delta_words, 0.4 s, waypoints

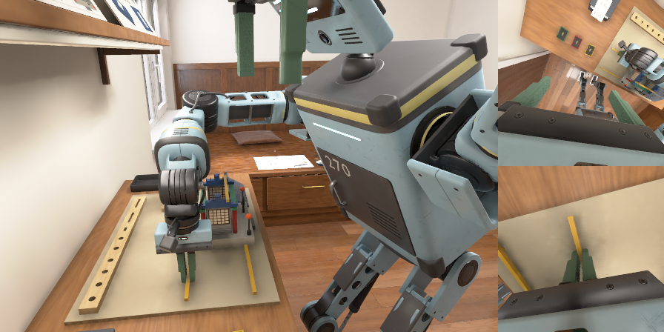R -139 453 574, 0 100 0, -99 0 -12, 7. L 17 18 376, 0 100 0, -37 0 93, 110. Base. Camera 478, -1 34 94, 100 2 0

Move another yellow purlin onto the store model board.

R down 3 open 16 L right 0 B500500500
